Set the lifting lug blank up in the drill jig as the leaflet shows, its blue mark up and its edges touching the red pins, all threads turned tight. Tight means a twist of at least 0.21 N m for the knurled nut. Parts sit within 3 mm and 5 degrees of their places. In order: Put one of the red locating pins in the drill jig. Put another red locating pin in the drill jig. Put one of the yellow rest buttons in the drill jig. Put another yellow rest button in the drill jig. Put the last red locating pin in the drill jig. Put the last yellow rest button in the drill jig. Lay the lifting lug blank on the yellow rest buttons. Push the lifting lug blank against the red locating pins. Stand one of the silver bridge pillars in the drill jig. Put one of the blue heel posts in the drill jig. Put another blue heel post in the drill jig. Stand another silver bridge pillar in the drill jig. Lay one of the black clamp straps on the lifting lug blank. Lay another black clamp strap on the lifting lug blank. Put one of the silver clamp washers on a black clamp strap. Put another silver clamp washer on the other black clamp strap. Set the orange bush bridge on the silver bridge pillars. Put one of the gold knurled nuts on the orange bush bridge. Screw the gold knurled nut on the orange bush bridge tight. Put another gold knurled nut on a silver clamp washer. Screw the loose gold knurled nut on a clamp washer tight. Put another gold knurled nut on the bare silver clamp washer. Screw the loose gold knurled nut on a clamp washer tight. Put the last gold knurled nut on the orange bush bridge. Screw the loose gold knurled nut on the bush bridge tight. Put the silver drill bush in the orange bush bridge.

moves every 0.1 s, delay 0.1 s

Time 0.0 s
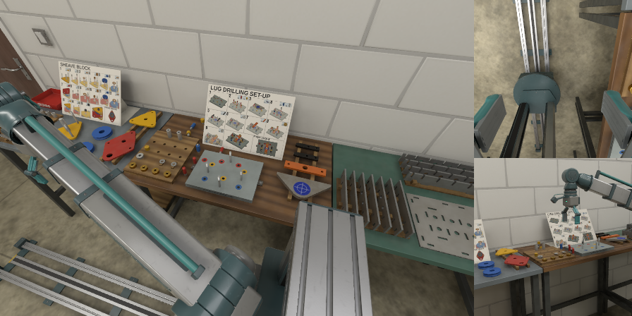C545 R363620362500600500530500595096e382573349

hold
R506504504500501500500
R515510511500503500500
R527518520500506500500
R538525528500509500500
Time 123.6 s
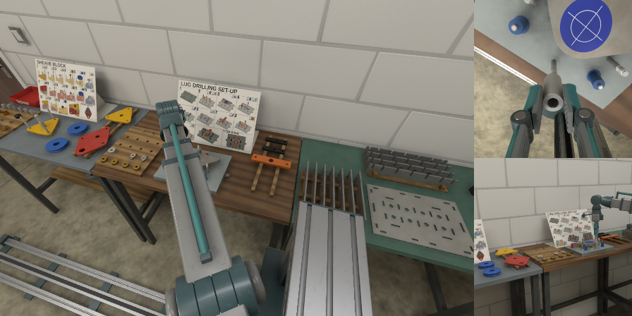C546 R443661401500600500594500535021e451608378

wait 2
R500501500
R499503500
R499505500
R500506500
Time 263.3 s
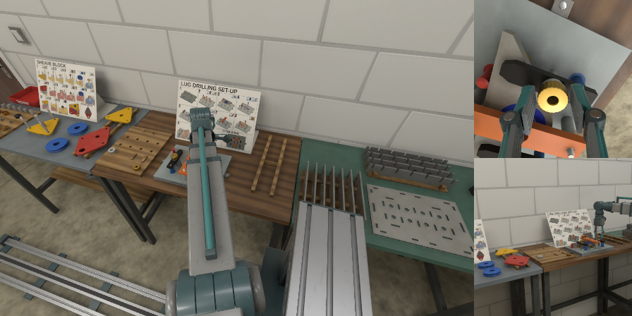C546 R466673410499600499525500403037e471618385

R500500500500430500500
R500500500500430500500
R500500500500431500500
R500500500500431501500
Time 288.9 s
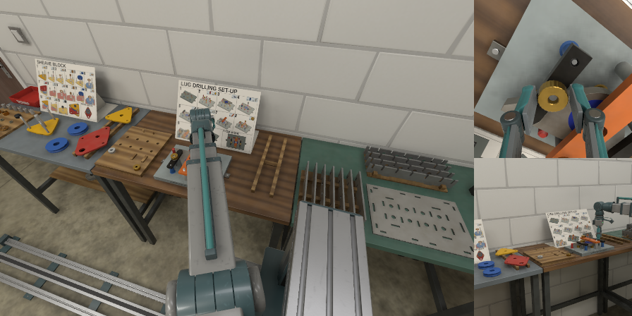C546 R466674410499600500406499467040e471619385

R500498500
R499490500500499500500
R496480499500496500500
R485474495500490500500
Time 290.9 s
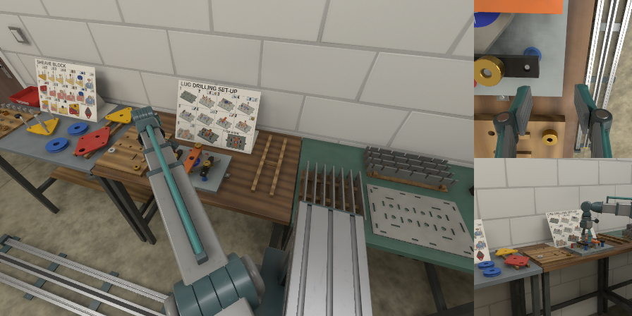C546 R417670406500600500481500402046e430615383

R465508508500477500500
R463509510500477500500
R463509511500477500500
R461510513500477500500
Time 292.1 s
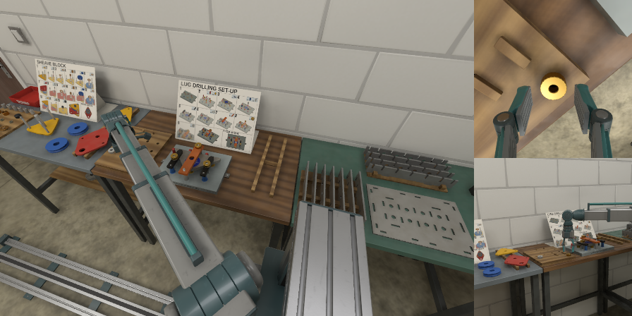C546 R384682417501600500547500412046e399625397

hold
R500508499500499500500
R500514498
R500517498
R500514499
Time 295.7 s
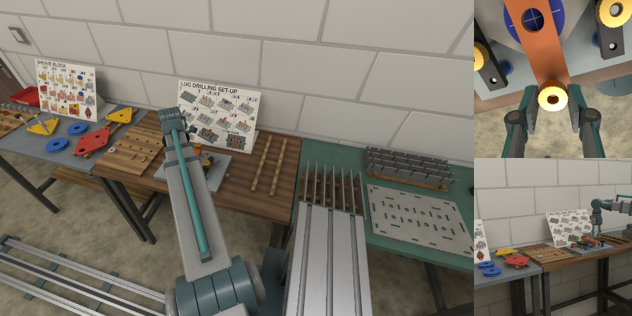C546 R443668401499600500585501447030e451613378

R500501500
hold
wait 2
R500501499
R499503499
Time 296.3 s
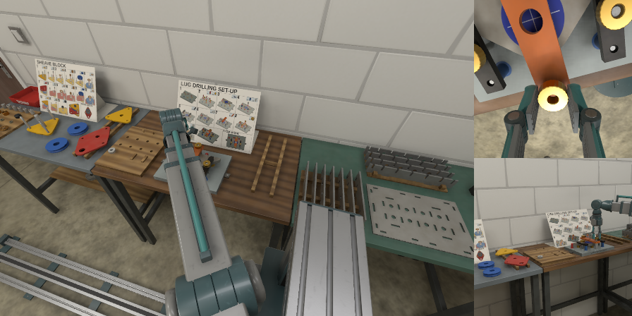C546 R443669401499600500585501448030e452614377

R499505499
R500506500
R500505500
hold
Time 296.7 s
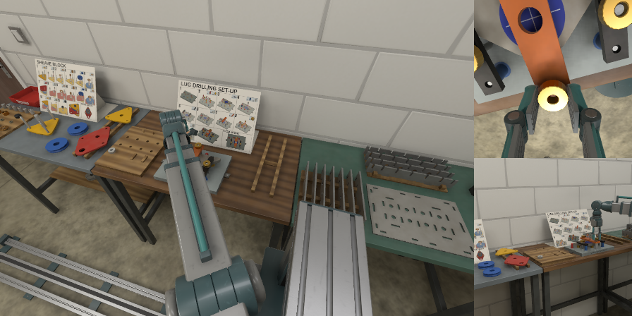C546 R443670401499600500585501448030e452616377

R500501500
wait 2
R500501500500522499500
R500501500500545499500
R500501500499563500500
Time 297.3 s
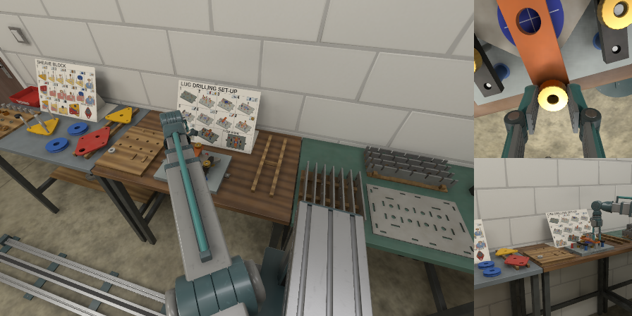C546 R443671401499600500582501443030e452616377

R500501500499567500500
R500501500499568500500
R500501500500568500500
R500501500499569500500
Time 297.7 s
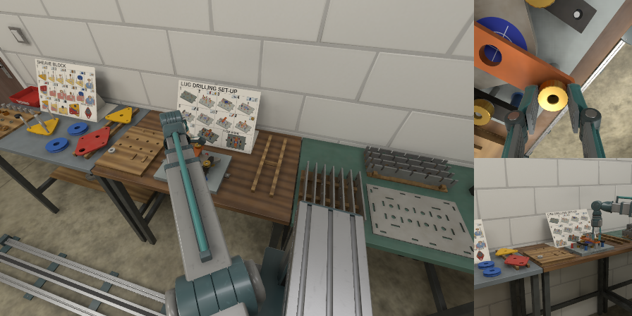C546 R443671401499600500520500402030e452616377

R500501500499569500500
R500501500499569500500
R500501500499565500500
R500501500499545500500
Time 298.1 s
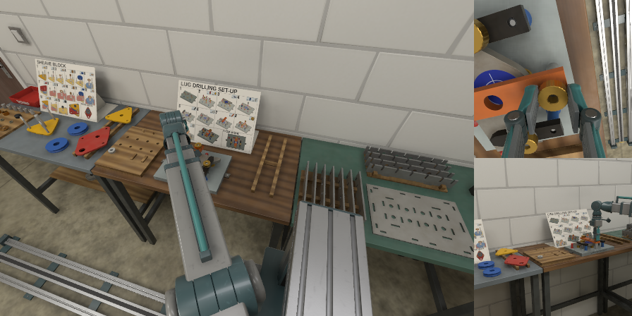C546 R443671401499600500442500419030e452616377

R500501499499524500500
hold
hold
hold
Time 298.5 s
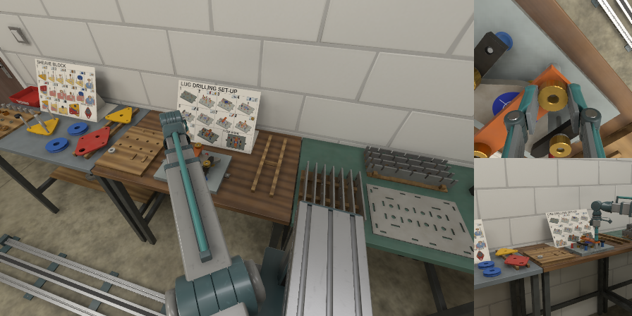C546 R443671401500600500414500448030e452616377

R500500500500500500500
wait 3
R500500500500476500510
R500501499500453500506
R500501499500436500500
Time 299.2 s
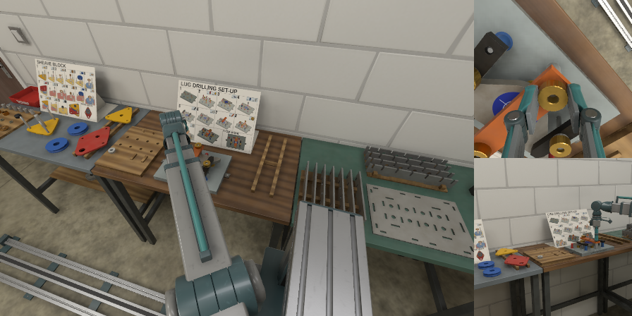C546 R443671401500600500422500437031e452616377

R500501500500431500500
R500500500500430500500
R500500500500430500500
R500500500500431500500
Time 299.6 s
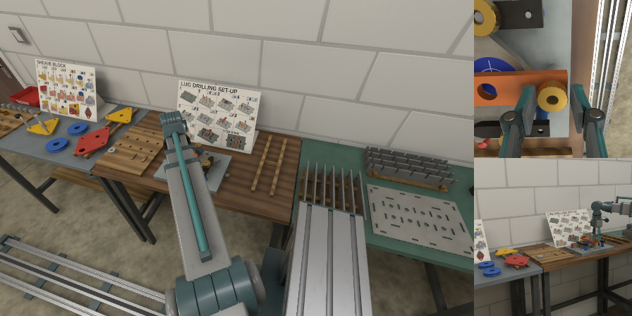C546 R443671401500600500482500402036e452616377

R500500500500431500500
R500500500500430500500
R500500500500430500500
R500500500500430500500
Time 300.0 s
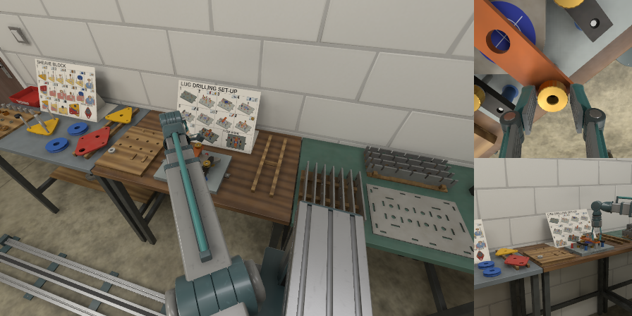C546 R443671401500600500560500420036e452616377

R500500500500431500500
R500500500500431500500
R500500500500430500500
R500500500500430500500
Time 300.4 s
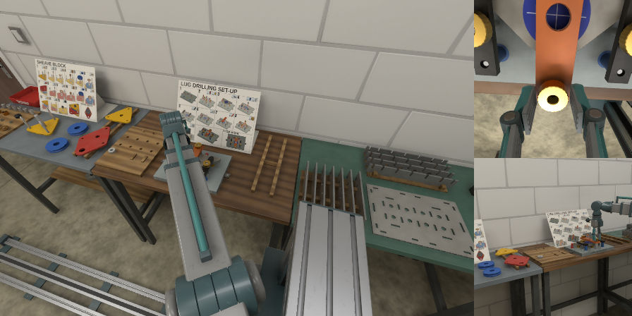C546 R443671401500600500600500502036e452616377

R500500500500430500500
R500500500500431500500
R500500500500431500500
R500500500500430500500
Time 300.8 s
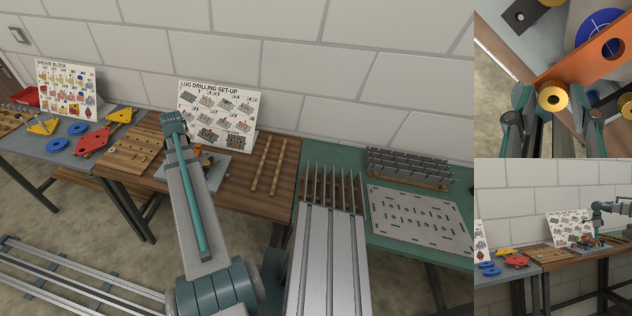C546 R443671401500600500573500568036e452616377

R500500500500430500500
R500500500500430500500
R500500500500431501500
R500500500500431501500
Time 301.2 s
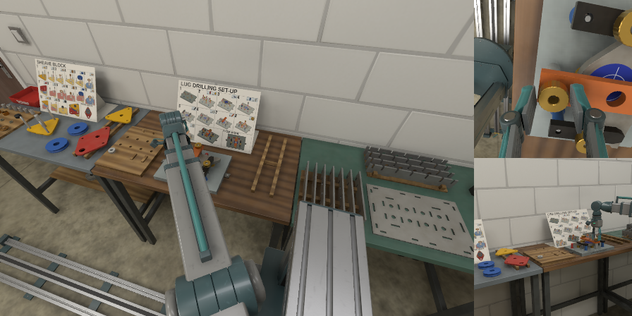C546 R443671401500600500498500600036e452616377

R500500500500430500500
R500500500501430500500
R500500500501430500500
R500500500500431500500
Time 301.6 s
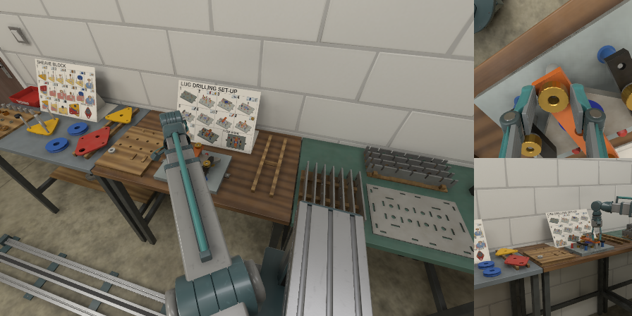C546 R443671401500600500418500558036e452616377

R500500500500438500487
R500500500500477500500
R500500500500521500500
R500500500500554500500
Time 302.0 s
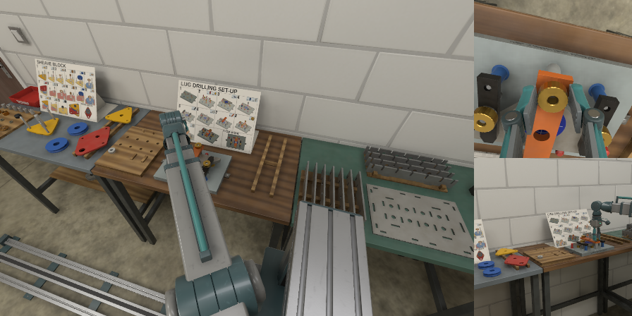C546 R443671401500600500400500503032e452616377

R500500500500566500500
R500500500500569500500
R500500500500569500490
R500500500500570500500
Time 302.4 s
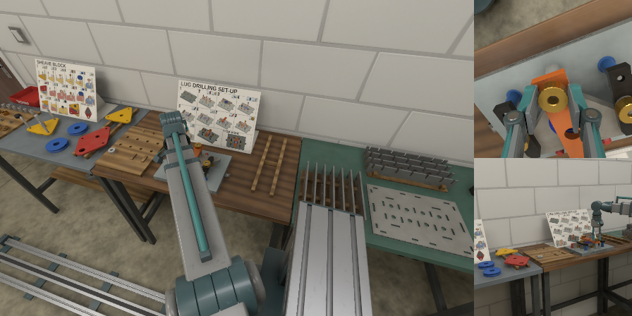C546 R443671401500600500433500574031e452616377

R500500500500570500500
R500500500500570500500
R500500500500569500500
R500500499499569500500
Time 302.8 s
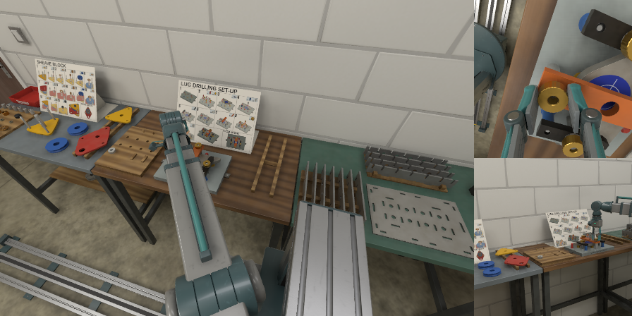C546 R443671401500600500500500600031e452616377

R500500499499570500500
R500500499499570500500
R500500499500570500500
R500500499499570500500
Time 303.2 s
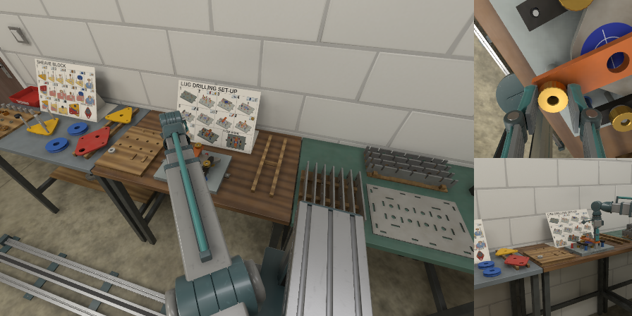C546 R443671401500600500580500560031e452616377

R500500499499570500500
R500500499499569500500
R500500499500569500500
R500500499500569500500
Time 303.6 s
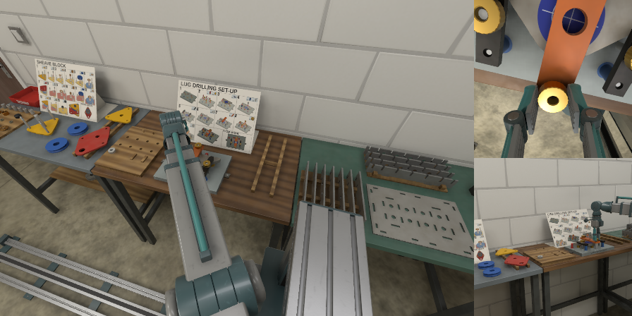C546 R443671401500600500598500481031e452616377

R499500499500570500500
R499500499500570500500
R499500499500570500500
R499500499500570501500
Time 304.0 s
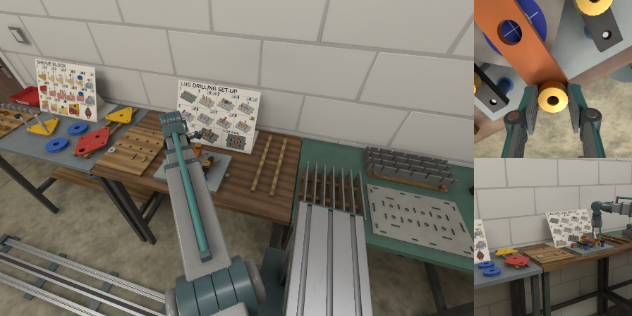C546 R443671401500600500560500420031e451617377

R499500499500570501500
R499500499500570501500
R499500499499569500500
R499500500499569500500
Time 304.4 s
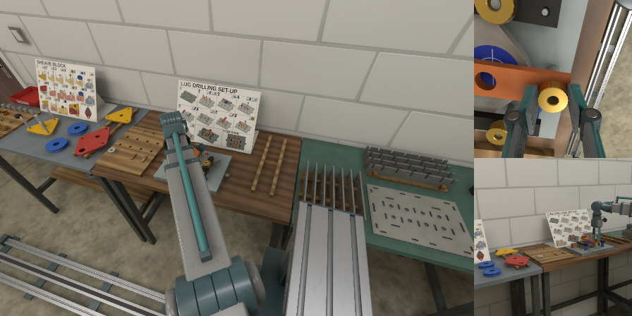C546 R443671401500600500470500404031e452617377

R499500500500566500500
R499500500500547501500
hold
hold
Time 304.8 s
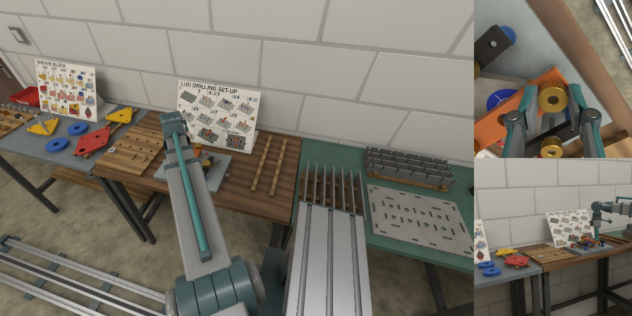C546 R443671401500600500418500442031e452617377

R499500500500502500500
hold
hold
R499500500500476500510
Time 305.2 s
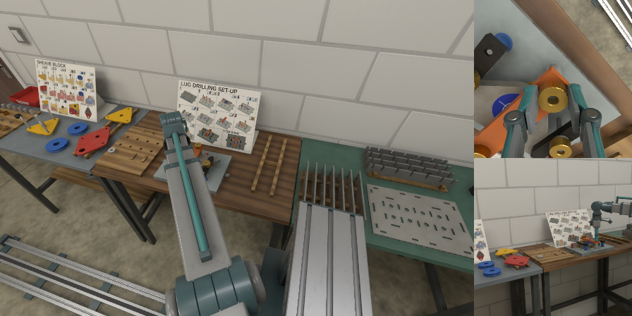C546 R443671401500600500414500448031e451617377

R499500500500453500506
R499500500500436500500
R499500500500431501500
R500500500500430500500
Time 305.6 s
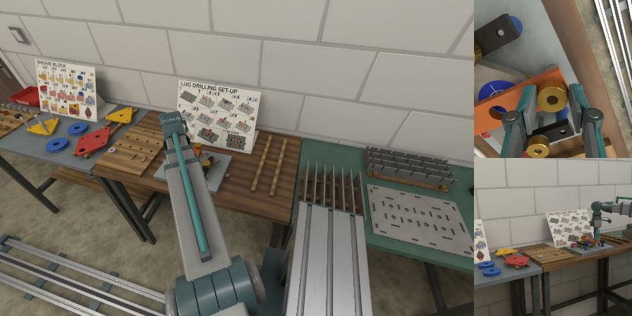C546 R443671401500600500452500412037e451617377

R501500500500430500500
R501500500500430500500
R500500500500430500500
R500500500500431500500
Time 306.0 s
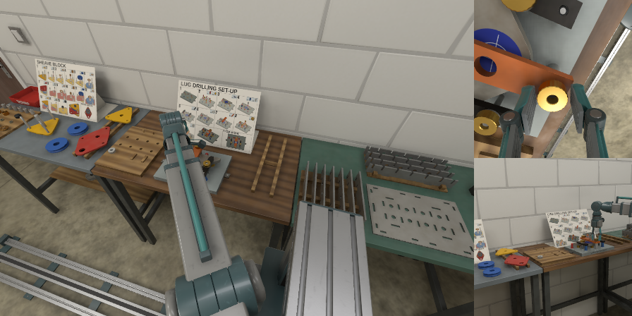C546 R443671401500600500524500403037e452617377

R500500500500431500500
R500500500500431500500
R500500500500430500500
R500500500500430500500
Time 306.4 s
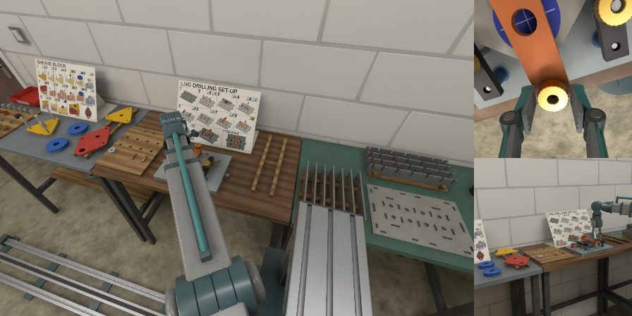C546 R443671401500600500588500452037e452617377

R500500500500430500500
R500500500500430500500
R500500500500430500500
R500500500500431500500
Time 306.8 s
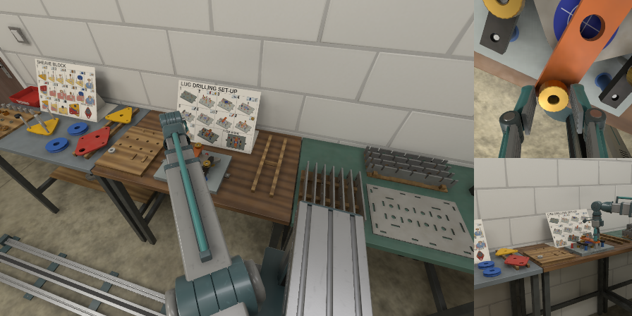C546 R443671401500600500594500533037e452617377

R500500500500431501500
R500500500500431501500
R500500500500430500500
R500500500501430500500
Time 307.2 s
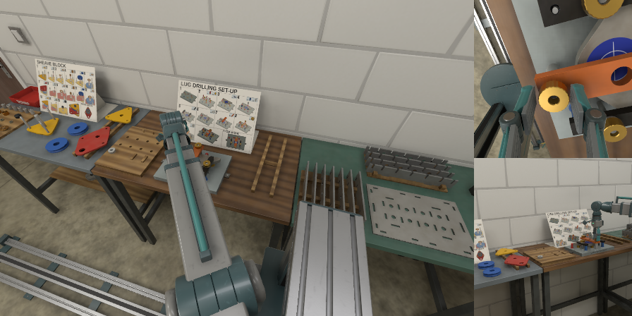C546 R443671401499600500539501592037e452617377

R500500500501430500500
R500500500500431500500
R500499500500431500500
R500500500500430500500
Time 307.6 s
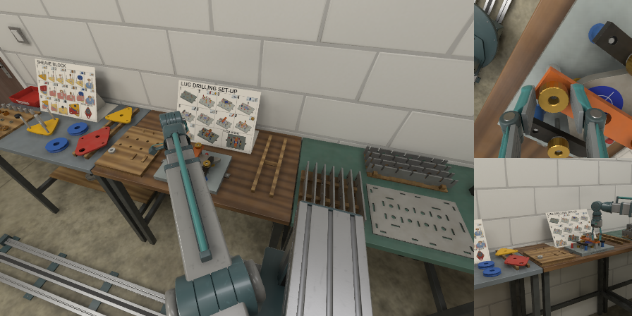C546 R443671401500600500458500591037e452617377

R500500500500430501500
R500500500500430501500
R500500501501438500486
R500500500501475500500
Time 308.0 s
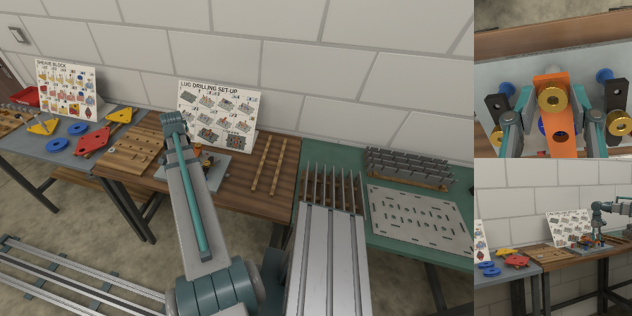C546 R443671401499600499404500529037e452617378

R500500500500518500500
R500500500500550500500
R500500500499562500500
R499500500500564500500
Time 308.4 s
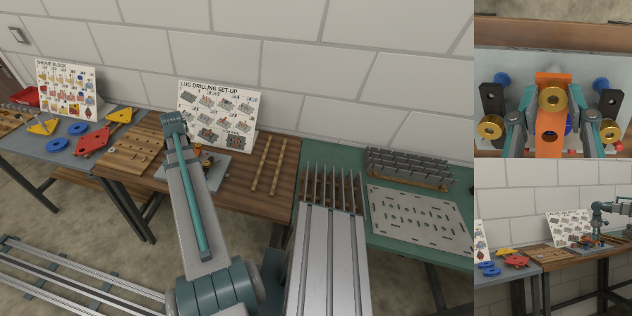C546 R443671401499600500404500528031e452617377

R500500500500565500500
R500500500500565500500
R500500500499565500490
R500500500499565500500
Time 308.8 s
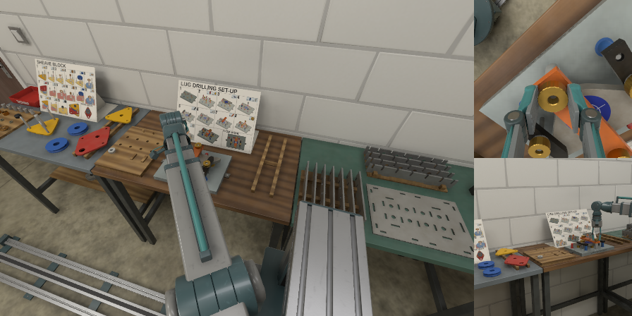C546 R443671401500600500451500587030e452617377

R500500500499565500500
R500500500499565500500
R500500500499565500500
R500500500499565500500
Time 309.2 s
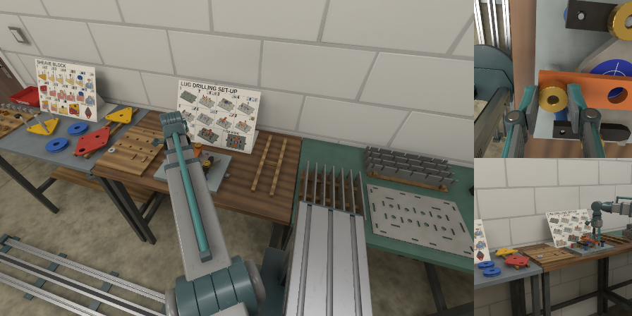C546 R443671401499600500536500593030e452617377

R500500500499565500500
R500500500499565500500
R500500500499565500500
R500500500499565500500
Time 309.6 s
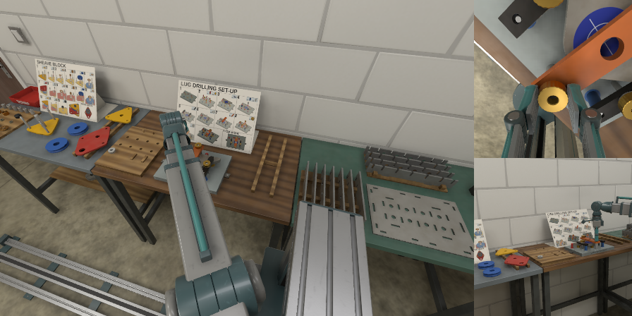C546 R443671401500600500587500550030e452617377

R499500499500565500500
R499500499500565500500
R499500499500565500500
R499500499500565500500
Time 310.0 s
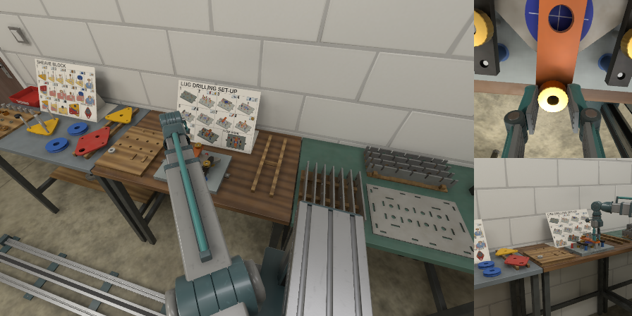C546 R443671401500600500594500465030e451617377

R499500500500565500500
R499500500500565500500
R499500500500565501500
R499500500500565501500
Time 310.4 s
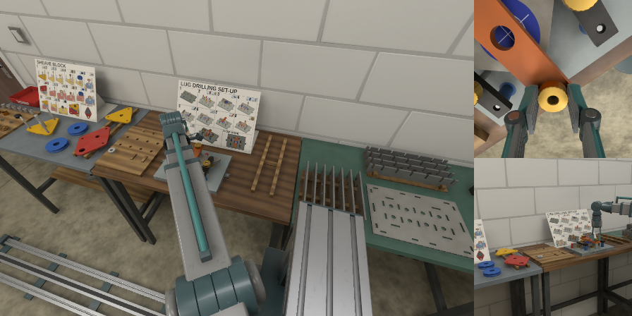C546 R443671401500600500551500414030e451617377

R499500500500565500500
R499500500500565500500
R499500500500565500500
R499500500500565500500
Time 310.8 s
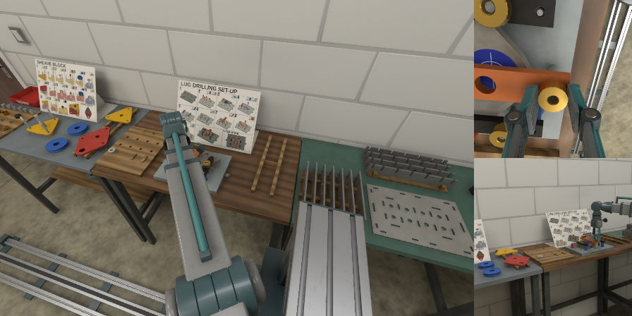C546 R443671401500600500476500403030e451617377

R499500500500562500500
R499500500500544500500
hold
hold
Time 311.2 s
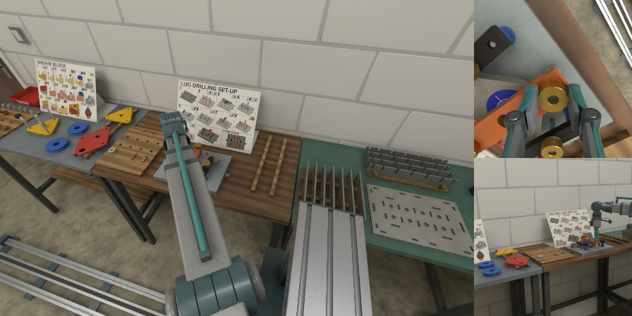C546 R443672401500600500418500443030e451617377

hold
hold
R499500500500477501510
R499500500500454501507
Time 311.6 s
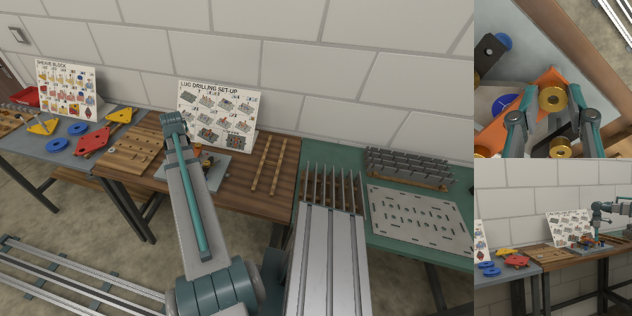C546 R443672401500600500415500448030e451617377

R499500500500436500500
R499500500500431500500
R499500500500429500500
R500500500500430501500
